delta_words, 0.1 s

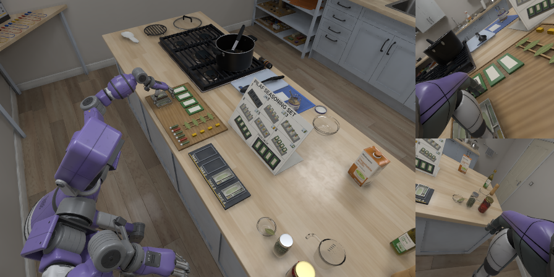R -125 782 194, 0 100 0, 100 0 0, 96, tips 15 -12 123, 21 106 124, 4 106 125, -13 107 122. L -267 980 1165, 0 100 -1, -87 0 -50, 96, tips 15 13 123, 21 -106 124, 4 -106 125, -12 -107 122. Base. Camera 1953, 0 75 66, 100 0 0

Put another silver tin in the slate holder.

R down 1 tipaway 0 L left 6 down 7 away 11 tipaway 0t500500499i500500500m500500500r500501500 B500500500
